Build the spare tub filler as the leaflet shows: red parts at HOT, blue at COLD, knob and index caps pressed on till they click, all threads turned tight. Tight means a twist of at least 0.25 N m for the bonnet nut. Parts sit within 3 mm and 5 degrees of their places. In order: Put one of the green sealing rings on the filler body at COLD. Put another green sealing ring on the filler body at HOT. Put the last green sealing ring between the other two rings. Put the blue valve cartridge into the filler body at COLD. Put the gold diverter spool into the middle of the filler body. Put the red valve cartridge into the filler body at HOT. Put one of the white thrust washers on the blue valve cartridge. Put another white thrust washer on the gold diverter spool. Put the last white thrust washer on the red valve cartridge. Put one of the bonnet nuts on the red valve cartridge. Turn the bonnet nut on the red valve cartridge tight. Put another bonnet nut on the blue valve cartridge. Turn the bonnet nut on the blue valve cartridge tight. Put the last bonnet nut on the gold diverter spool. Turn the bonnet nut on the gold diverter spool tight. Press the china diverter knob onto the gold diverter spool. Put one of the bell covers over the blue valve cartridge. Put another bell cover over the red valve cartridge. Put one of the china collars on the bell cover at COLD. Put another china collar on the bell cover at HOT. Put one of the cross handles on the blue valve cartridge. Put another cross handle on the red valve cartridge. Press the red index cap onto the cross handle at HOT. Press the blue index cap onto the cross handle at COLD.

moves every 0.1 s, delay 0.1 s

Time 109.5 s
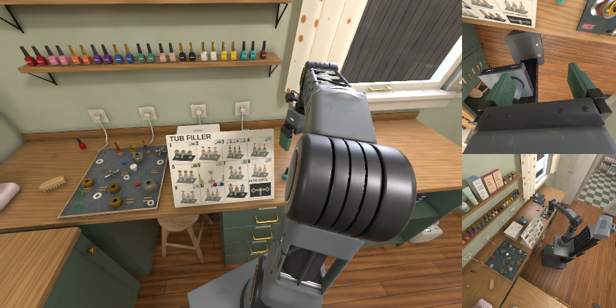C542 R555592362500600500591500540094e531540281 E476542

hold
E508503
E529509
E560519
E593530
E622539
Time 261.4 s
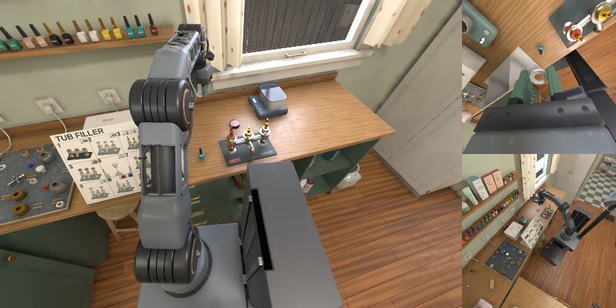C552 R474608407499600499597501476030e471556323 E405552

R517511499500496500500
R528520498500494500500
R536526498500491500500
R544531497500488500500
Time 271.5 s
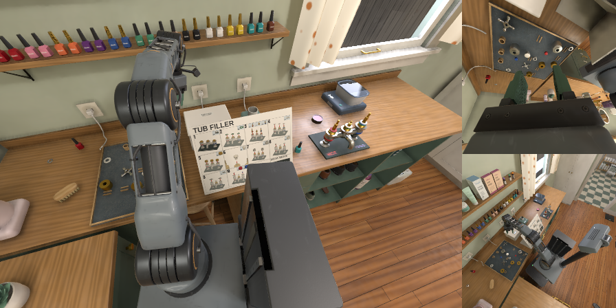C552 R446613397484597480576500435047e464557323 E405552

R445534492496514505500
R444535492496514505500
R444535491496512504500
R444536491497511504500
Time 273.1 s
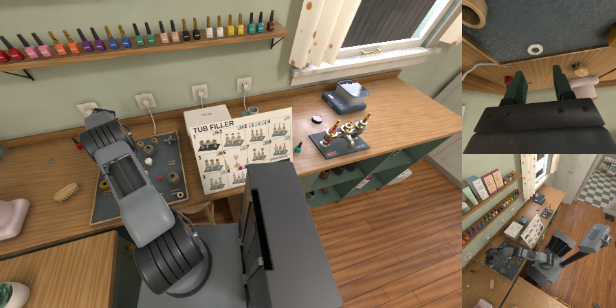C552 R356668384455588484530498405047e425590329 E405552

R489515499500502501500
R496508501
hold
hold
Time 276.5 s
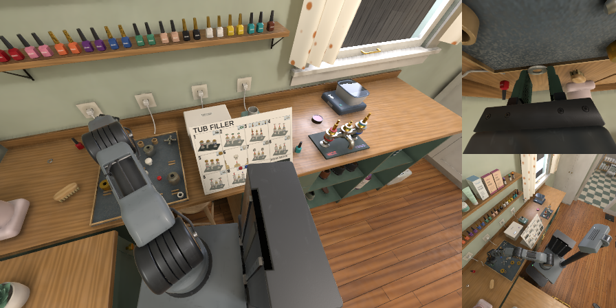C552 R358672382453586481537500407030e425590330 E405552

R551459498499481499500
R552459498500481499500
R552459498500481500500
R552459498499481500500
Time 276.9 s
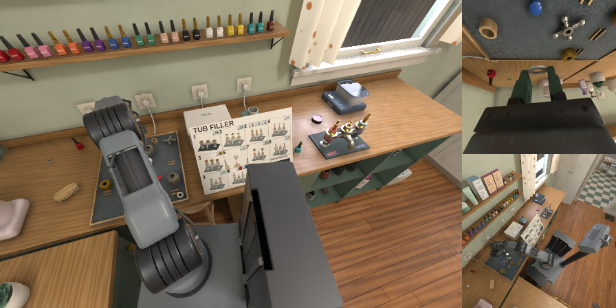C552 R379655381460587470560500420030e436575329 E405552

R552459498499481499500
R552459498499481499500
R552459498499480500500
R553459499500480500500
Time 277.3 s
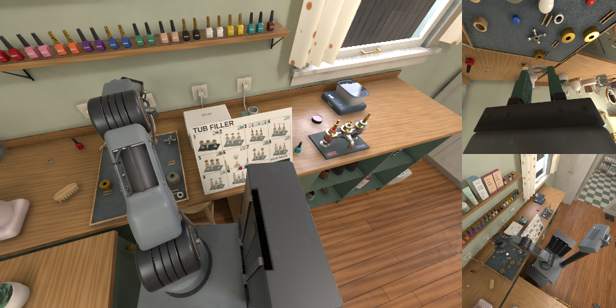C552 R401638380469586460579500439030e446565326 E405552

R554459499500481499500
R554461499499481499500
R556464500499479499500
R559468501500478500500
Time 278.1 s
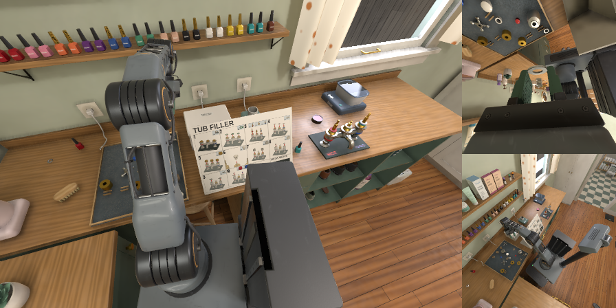C552 R449609380497586449600501495030e462556322 E405552

R565491504500477499500
R562495505500477499500
R553498505500480499500
R543500504500484500500
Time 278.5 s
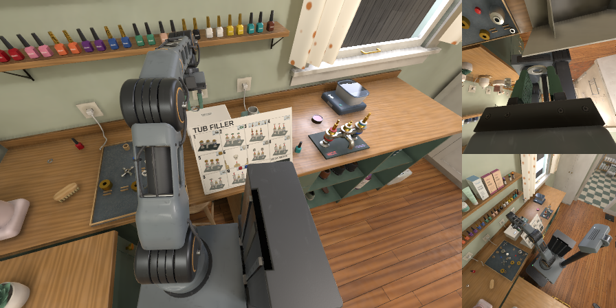C552 R473605381511586451597501525030e469555321 E405552

R530500503500489500500
R519500502500493499500
R509500501500496499500
hold
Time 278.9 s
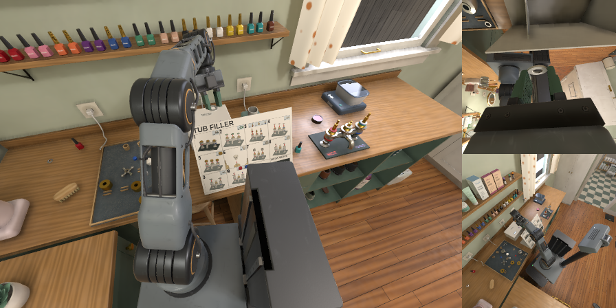C552 R489605382521586454590502544030e473555321 E405552

hold
hold
R500500500 B498500500
B491500500
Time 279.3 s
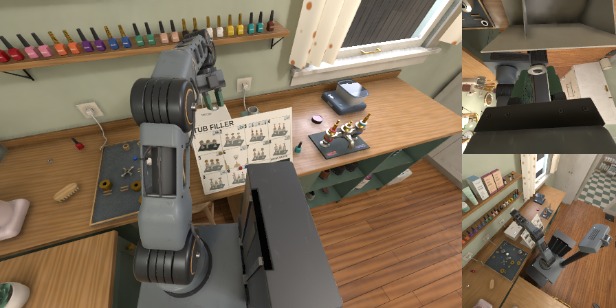C552 R490605383523586454589501546030e473555321 E405552

B480500501
B469500502
B459500502
B451500502
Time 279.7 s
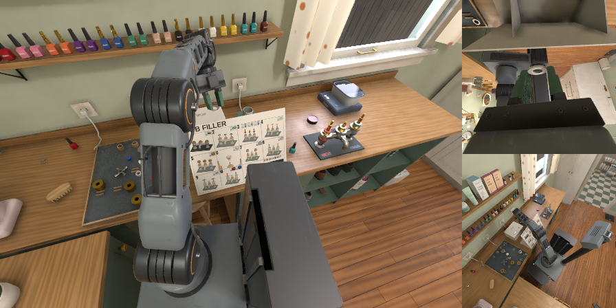C552 R491605383523586454589501546030e471555321 E405552

B444500502
B438500503
B433500504
B431500504
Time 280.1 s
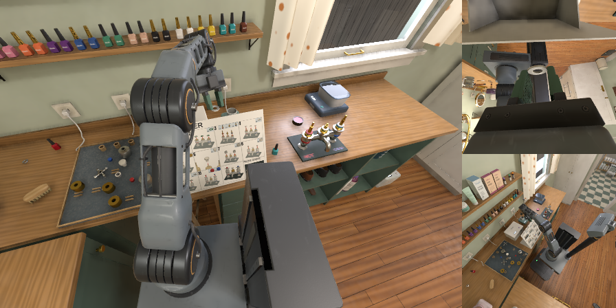C552 R491605383523586454589501546030e473555321 E405552

B432500503
B433500503
B437500504
B441500503
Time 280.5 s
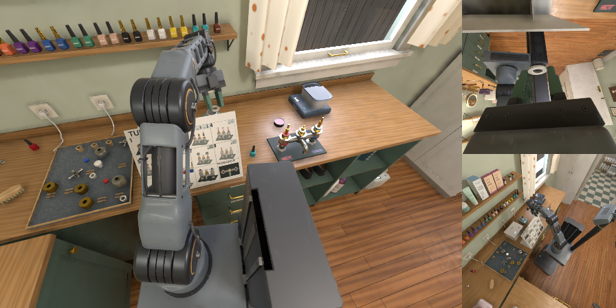C552 R490605383523586454589501546030e469555321 E405552

B448500503
B456500502
B465500502
B475500501
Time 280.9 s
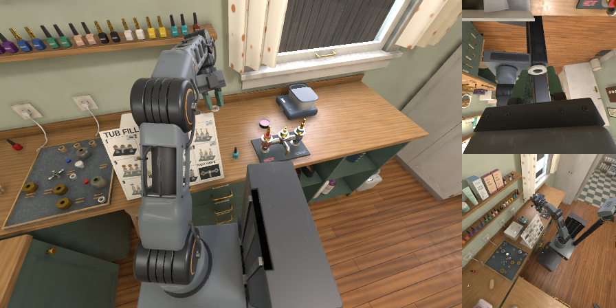C552 R490605383522586454589502546030e471555321 E405552

B486500500
hold
hold
hold
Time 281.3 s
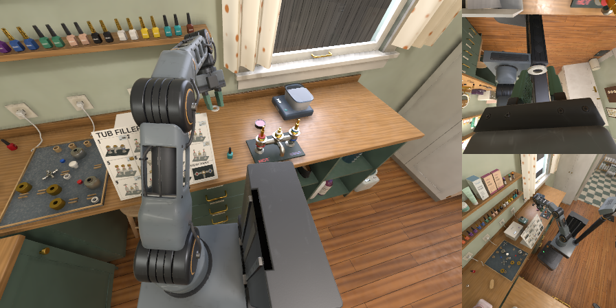C552 R490605383522586454589502546030e473555321 E405552

hold
R507504501500499500500 B500500500
R515509503500498500500
R528517506500497500500
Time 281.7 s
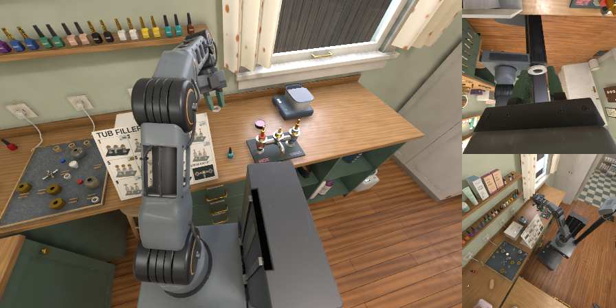C552 R493606383523586455588501547030e473555321 E405552

R537523508500496500500
R544527510500496500500
R548530511500495500500
R550531512500495500500
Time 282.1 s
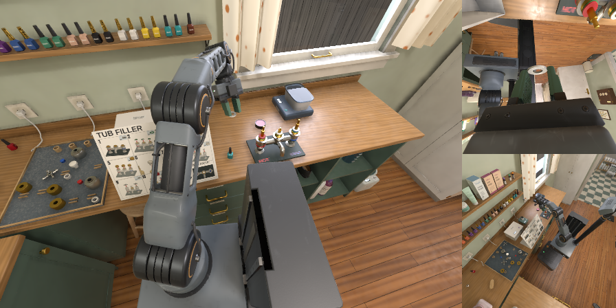C552 R509616386525586456585502552030e479560325 E405552

R550531512500494500500
R549530511501494499500
R546529510501493499500
R539525509501493500500
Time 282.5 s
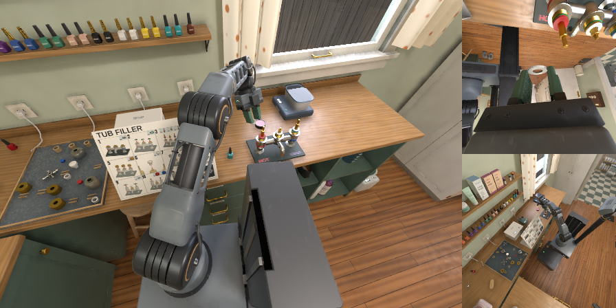C552 R530629391529586458581502559030e488570332 E405552

R531520508500494500500
R521513506500496499500
R513508503
R506504501
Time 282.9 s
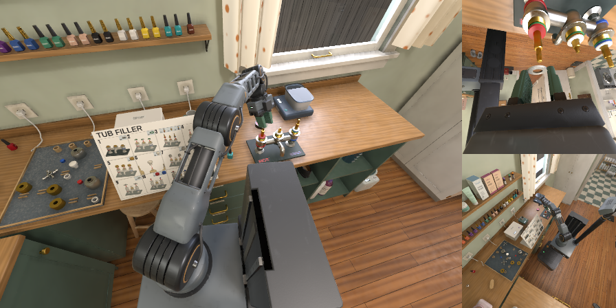C552 R541636393531586460577502564030e495580335 E405552

R502501500501499500500
hold
hold
hold
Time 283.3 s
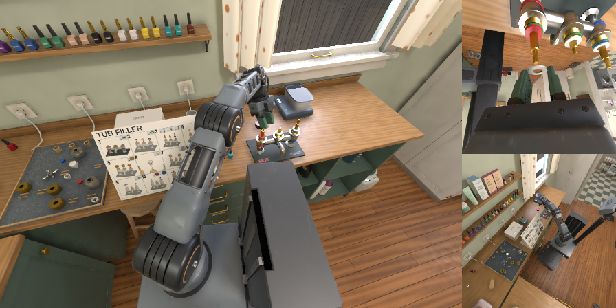C552 R543637394532586461576501565030e495580336 E405552

hold
R500500500
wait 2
R499505502
R498511504
R499516504499499500500
R500517502499496500500
R501512501500489500500
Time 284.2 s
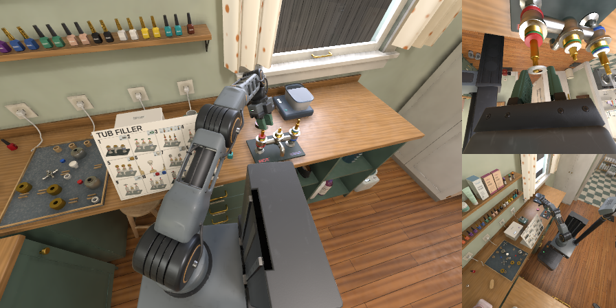C552 R542642395532586461575502566030e495583337 E405552

R500507501501482500500
R500504501501479500500
R500503502500479500500
R501504502500482500500
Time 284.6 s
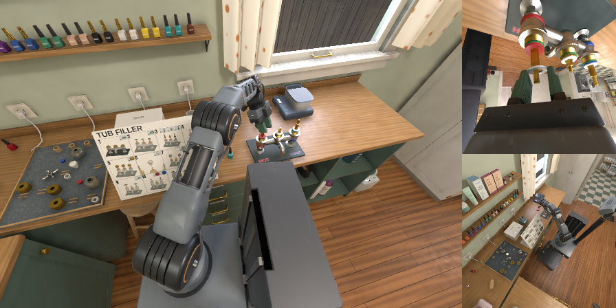C552 R543645396540586470559501581030e494578335 E405552

R500504501500487500500
R500503500500493500500
hold
hold
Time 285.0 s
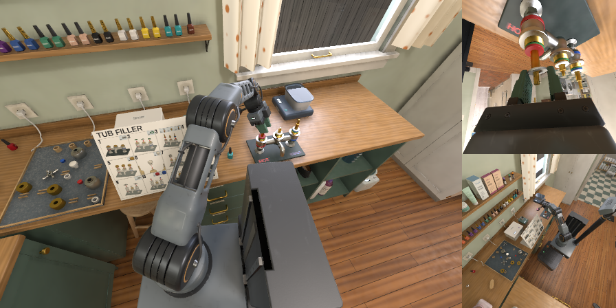C552 R543646396546586478541501591030e492573333 E405552

R500503500499494500500
R500503500499488500500
R500503500500486500500
R501503500500486500500
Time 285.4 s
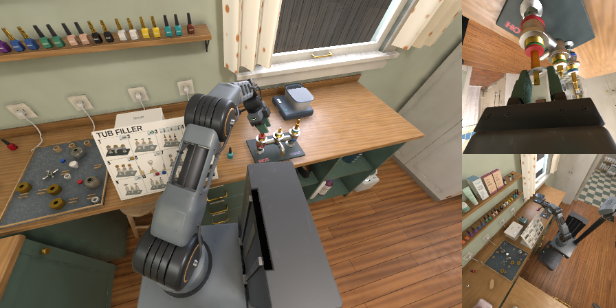C552 R543646396547586482533502595030e492571332 E405552

R501503500500486501500
R502503500500486501500
R502503501500485500500
R502502501500485500500
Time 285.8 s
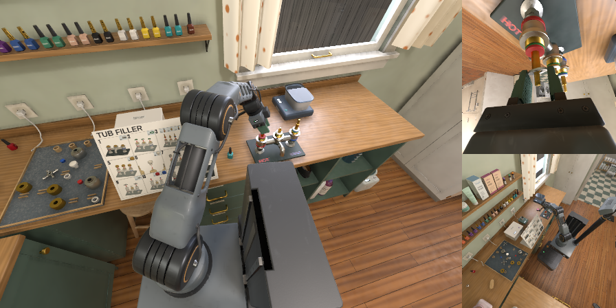C552 R543646397549587493512501599030e491567328 E405552

R501502501500486500500
R501502502500486500500
R500502502500485500500
R500502502500485500500
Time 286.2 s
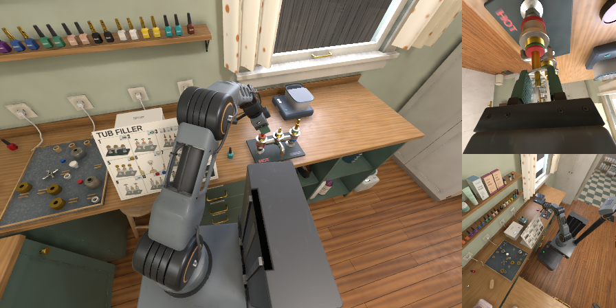C552 R543646397550587504490501600030e491563326 E405552

R500501501500486500500
R500500501500486500500
R500500500500485500500
R501500501500486500500
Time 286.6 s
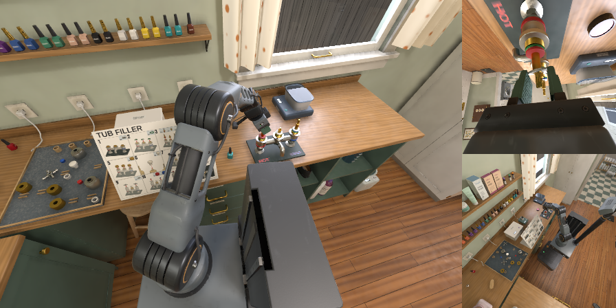C552 R542647398548587514469501595030e491560323 E405552

R501500501500492500500
hold
hold
hold
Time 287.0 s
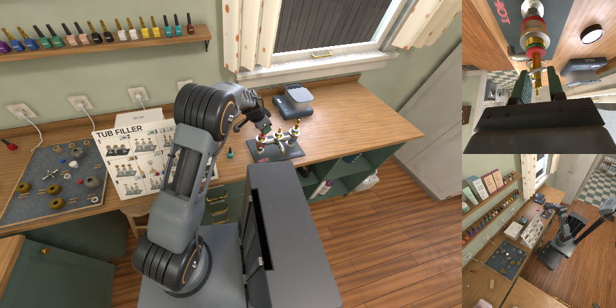C552 R542647398545587520457501590030e491559321 E405552

R500507500
R500515500
R500517500
R500514500500500500514
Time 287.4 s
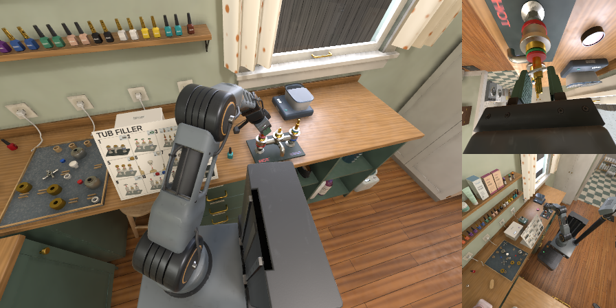C552 R542650398545587520457501590030e492560322 E405552

R500509499
R500503500
hold
hold
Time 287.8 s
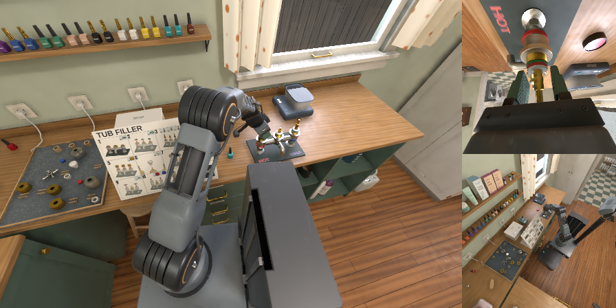C552 R542654398545587520457501590044e492562324 E405552

hold
R500490500
R500479500
R500467500
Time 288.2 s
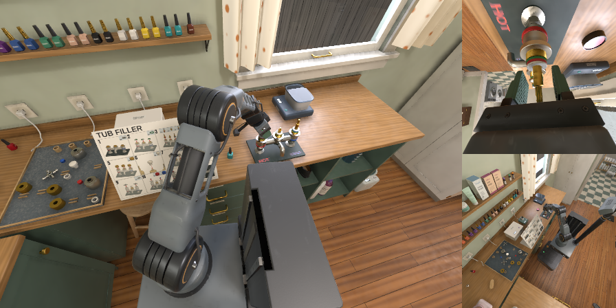C552 R542651398545587520457501590044e492561323 E405552

R497462498500500500513
R485467488500502501500
R471477477499505503500
R459482468498507504500
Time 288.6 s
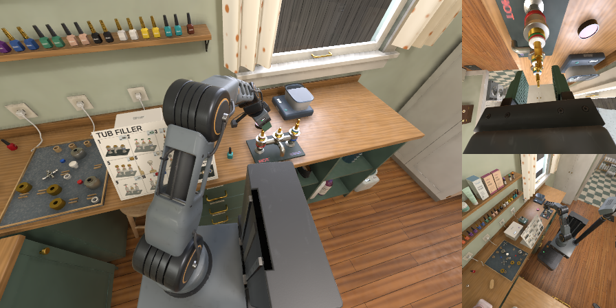C552 R538637395545587520459501591044e488554317 E405552

R453484463497509505500
R450485461497509506500
R448487461498509506500
R447489462498509505500
